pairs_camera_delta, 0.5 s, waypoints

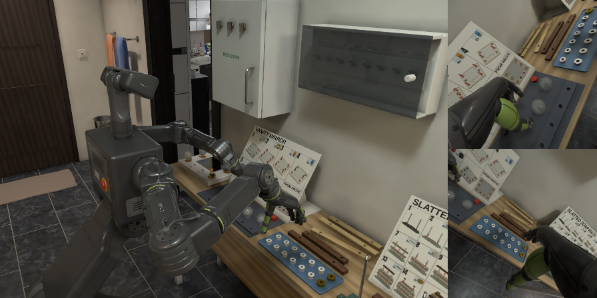R 166 223 1091, -1 92 38, 84 -20 51, 96, tips 15 -12 123, 21 106 124, 4 106 125, -13 107 122, -28 104 102. L 90 187 1472, -1 92 39, -100 1 -5, 33, tips 15 -13 125, 15 -80 126, 7 -44 74, -10 -40 66, -21 -39 60. Base. Camera 831, 0 -92 -38

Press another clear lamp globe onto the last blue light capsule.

R: position x=+0 y=+0 z=+1 rotation rx=-0.1 ry=+0.0 rz=+0.0 thumb thumb_x=+0 thumb_y=+0 thumb_z=+0 | L: position x=+5 y=+28 z=-2 rotation rx=-0.5 ry=+0.6 rz=-0.2 grip=-1 thumb thumb_x=+0 thumb_y=+0 thumb_z=+0 index index_x=+0 index_y=+0 index_z=+0 middle middle_x=+0 middle_y=+0 middle_z=+0 ring ring_x=+0 ring_y=+0 ring_z=+0 little little_x=+0 little_y=+0 little_z=-1 | base forward=+0 left=+0 turn_left=+0.0
